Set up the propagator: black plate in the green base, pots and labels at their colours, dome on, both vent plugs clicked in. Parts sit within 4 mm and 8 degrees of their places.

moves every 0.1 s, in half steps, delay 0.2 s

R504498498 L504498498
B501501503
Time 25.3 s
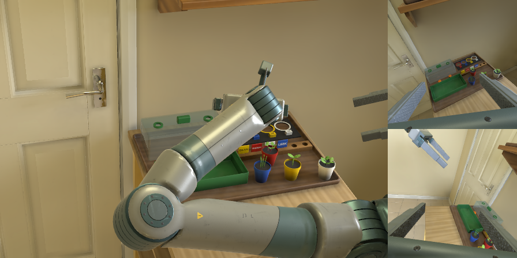C534 R615716589407536507504490599128e733750608 L542704579498554584600506498128e491686457

B505505512
B510510525
B515516539
B519521550
B522526560
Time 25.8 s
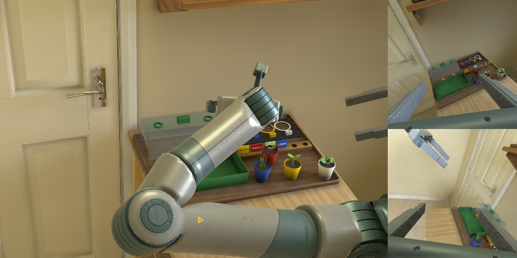C534 R608716589407535503499490599128e727750612 L535704575494554584600506503128e490686453

B525529568
B527532574
B529533579
B529534581
B529534581
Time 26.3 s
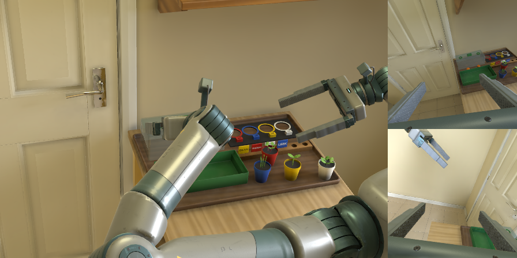C534 R565716583409536481476490597128e680750632 L498704553475554581596506526128e483686425

B528534578
L504496496 B526532574
R504498498 B524528567
B521524558
B518519548
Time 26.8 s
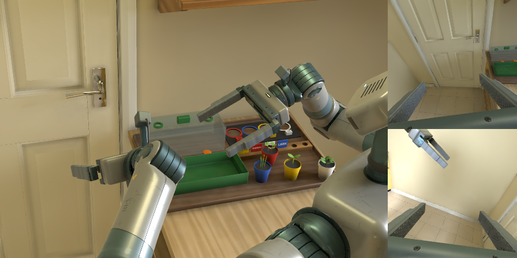C534 R519716563417536457450490586128e615750642 L463704515454554571585505552128e484687388

B514515537
B509509524
B504504511
hold
hold
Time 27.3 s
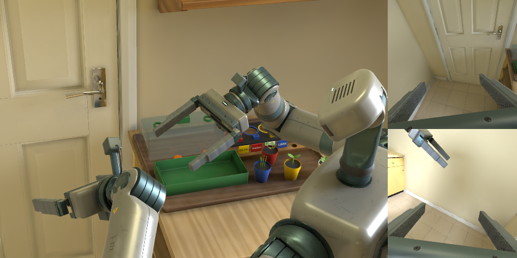C534 R499716548424536446439490578128e578750640 L450704493445554564578505563128e490686368

hold
hold
hold
hold
hold
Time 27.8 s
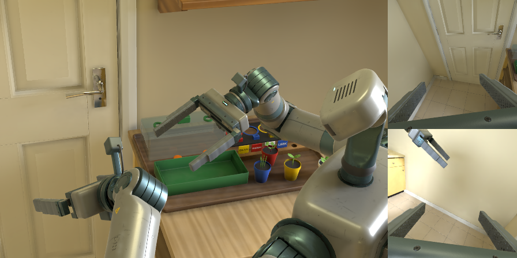C534 R499716548424536446439490578128e577750640 L450704493444554563577506563128e490686368

hold
R496512528498510494500
R488526557495518488495
R480544592491530483500
R479554612489536479497
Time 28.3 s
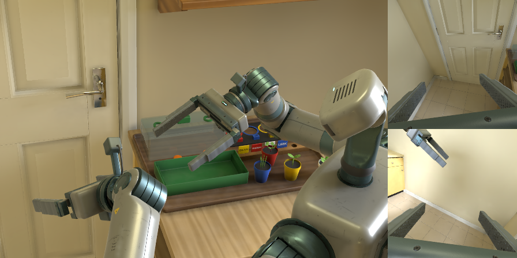C534 R499717550423537447441491580128e578750640 L450704493444554564577506563128e490686368

R482560625488540477500
R487564631490542477500
R491566633490542477500
R495568635490544477496
R503568636491544479500
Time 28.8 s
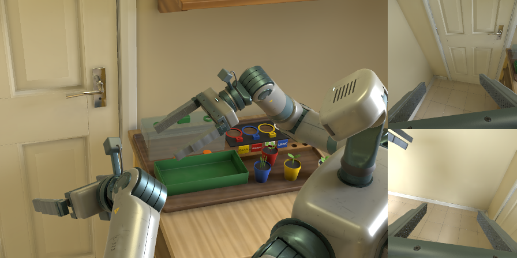C534 R494729575418546465463506593120e591755643 L450704493444554564577506563128e490686368

R511566638491544479500
R521566637493542480500
R529564636493542480496
R535564634493542482500
R539562634493542482500
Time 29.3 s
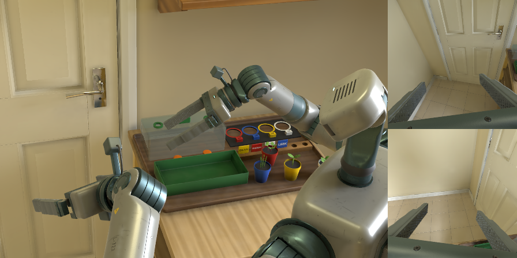C534 R496743603419557487495516599112e606757646 L450704493444554564577506563128e490686368

R545562631495542482500
R551560629497542482496
R561556628497542484500e571486505
R569552626497542486500
R575550625497542486500
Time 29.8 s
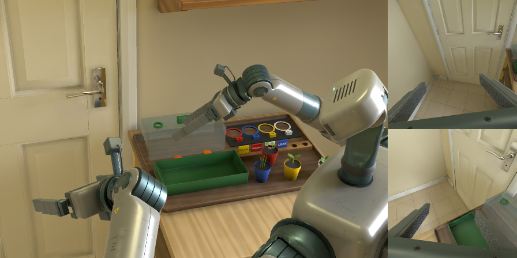C534 R505757631426567508527520594108e622757647 L450704494444554564577506563128e490686368

R578548621499540486497
R582546621499540486500
R586544616499540486500
R592538614501540488500
R600534610501540488496
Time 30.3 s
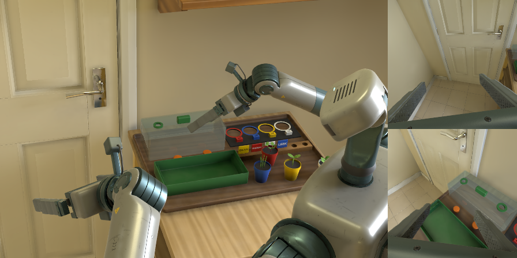C534 R520768658438574526555517581105e637754647 L450704494444554564577506563128e490686368

R605530607503540488500
R609528603503540490500
R611528601505538490500
R613530597505538490500
R615530594505536490500
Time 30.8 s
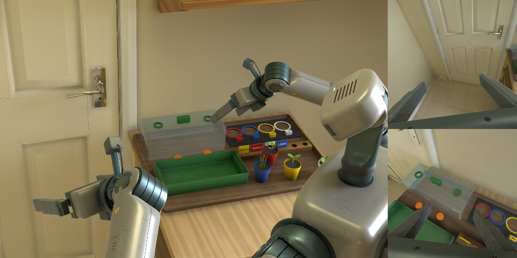C534 R542775681455578543578511562101e652748646 L450704494444554564577506563128e490686368

R618534588505536490500
R620540582505536490500
R613550575505534492500e547460489
R588568556506526494500
R561584538504516496500
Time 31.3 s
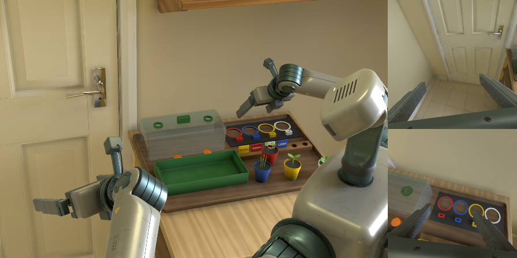C534 R566783700473579555592504540101e665740643 L450704494444554564577506563128e490686368

R531580518504508498500
R515562507502504498500
R504534500
hold
hold
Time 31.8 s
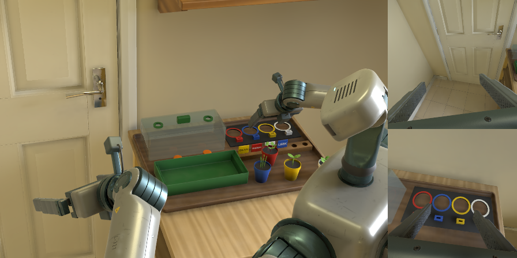C534 R576798707481579559595500530101e670739641 L450704494444554563577506563128e490686368

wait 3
R502496498
hold
R502494496
hold
hold
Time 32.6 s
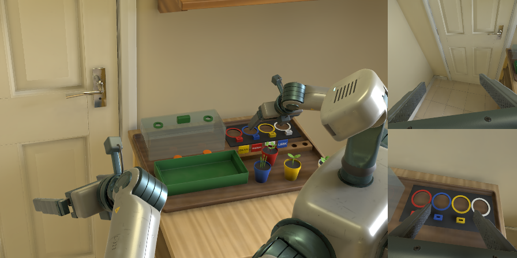C534 R576799706482579559595500530101e670740641 L450704494444554563577506563128e490686368

hold
R498512500
R496526498
R496538498
R496538498
R500534498
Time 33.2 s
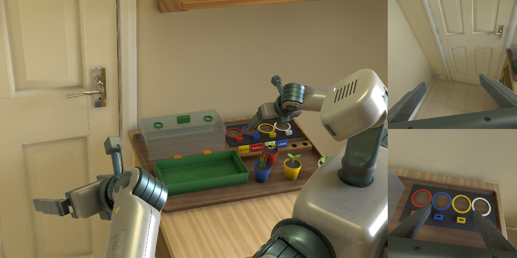C534 R576801706482579559595500530101e669741641 L450704494444554563577506563128e490686368

R500526498
R502516498
hold
hold
R502498498500500500494
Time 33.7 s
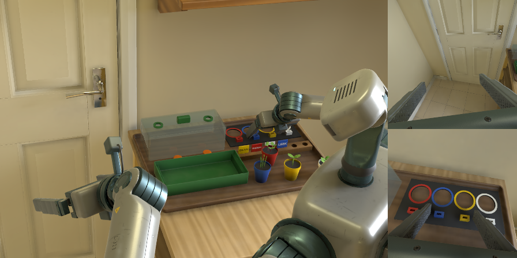C534 R576808706482579559595500530101e668745640 L450704494444554563577506563128e490686368

hold
hold
R500498498500500500494
hold
R500498498500500500494
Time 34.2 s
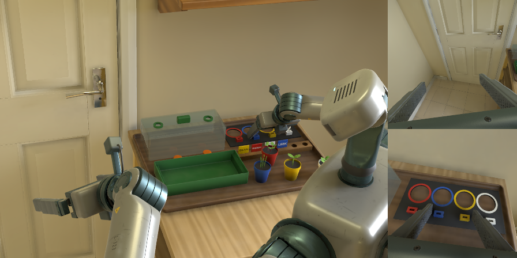C534 R576808706482579559595500530095e668745640 L450704494444554563577506563128e490686368

hold
R502496500500500502494
hold
R502498500502500500494
R502494498
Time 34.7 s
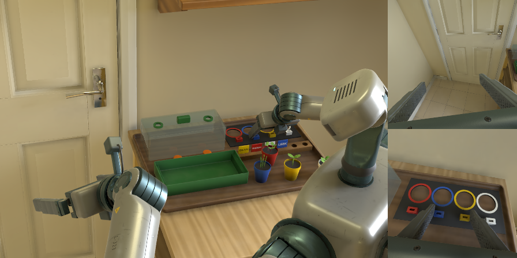C534 R576808706482579559595500530082e668745640 L450704494444554563577506563128e490686368

R500472498
R500444498500500500500
R500406498
R500380494
R491366483
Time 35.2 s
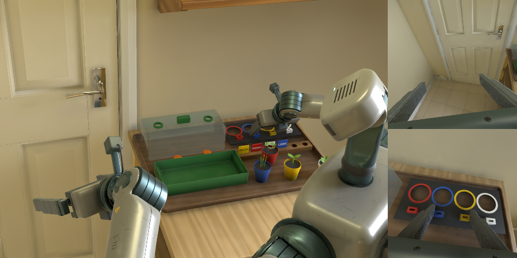C534 R576805706482578559595500530082e669744640 L450704494444554563577506563128e490686368

R478372465
R456398439
R438428416498500500500
R423460397
R418480389498500498500
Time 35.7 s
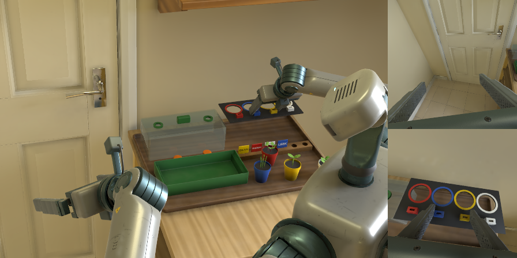C534 R572780702482579559595500530082e667737643 L450704494444554563577506563128e490686368

R414494386e391562515
R414496386498500498500e387538518
R414498386e389508522
R416498387498500498500e387490524
R416498387e383478522
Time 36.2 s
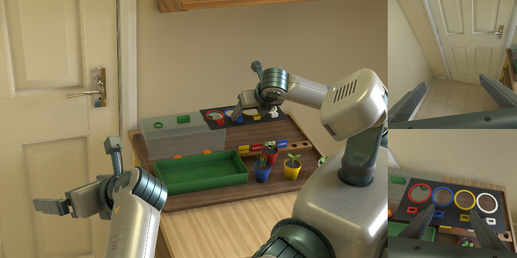C534 R555775679483579558595499530082e646750647 L450704494444554563577506563128e490686368

R416498387498498498500e377470518
R416498385e371466513
R418502387496500498500e368460507
R427518399e380468498
R438538414e403478494
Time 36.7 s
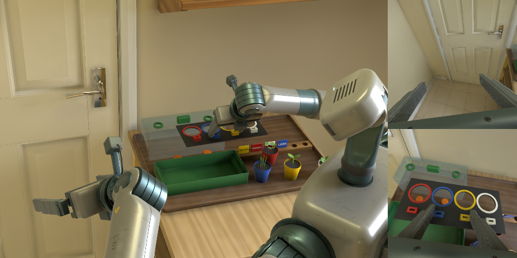C534 R536775656483580557595498530082e621746651 L450704494444554563577506563128e490686368

R462568444e443488494
R482586469498498500500e480490499 L504498500
R497580490e500486504
R502558500e504480506
R502530500e502486504
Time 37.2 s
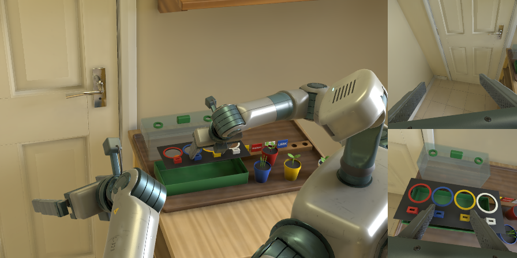C534 R524785639485581557596498529082e602741651 L450704493444554563577506563128e490686368

R502512500e500492502
hold
hold
hold
hold
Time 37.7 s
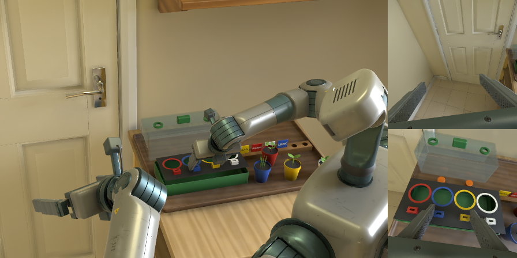C534 R524793639484581556595498530082e603738652 L450704493444554563577506563128e490687368

hold
hold
R504498500
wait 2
R504508500
R502518502e498496500
R502520502e496490500
R500516502e494482502
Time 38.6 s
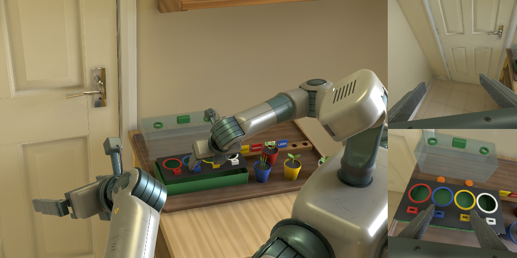C534 R524793639484581556595498530082e603739652 L450704493444554563577506563128e490686368

R498510502e494490500
R494508504
R494506504
R496506502
R502510500502500502500
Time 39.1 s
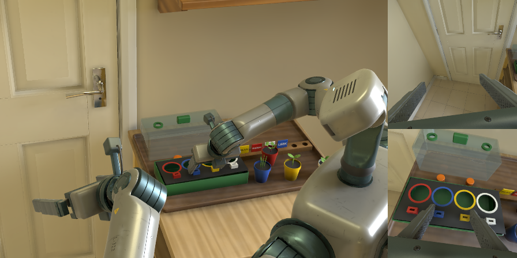C534 R523797640484581556595498530082e603737652 L450704493444554563577506563128e490687368

R504512500504500504500
R506516498506500506500
R506514498506500506500
R506510498
hold
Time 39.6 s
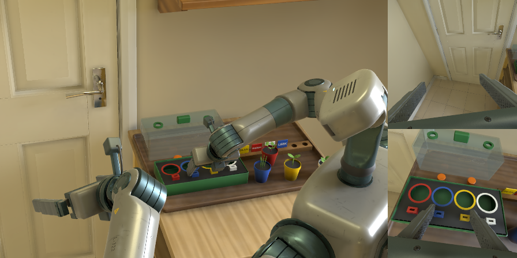C534 R523799640483580557595499530082e603739651 L450704493444554563577506563128e490686368

hold
hold
R502500500500500500517
hold
hold
